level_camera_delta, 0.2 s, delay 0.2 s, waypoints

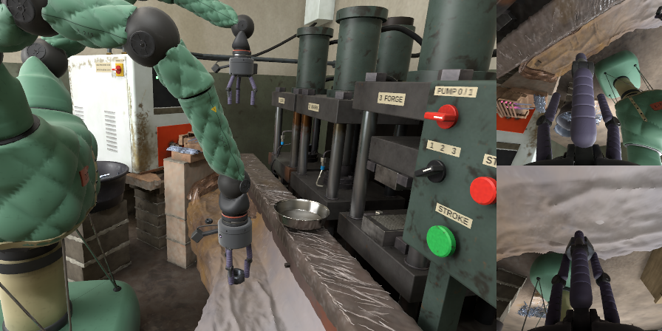R -12 469 693, 5 100 1, 59 -2 -81, 41. L -26 65 1109, 0 100 0, 20 0 -98, 78. Camera 529, 1 26 97, 100 -4 0

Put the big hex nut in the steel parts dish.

R515431514500501502489 L478571500500501500472
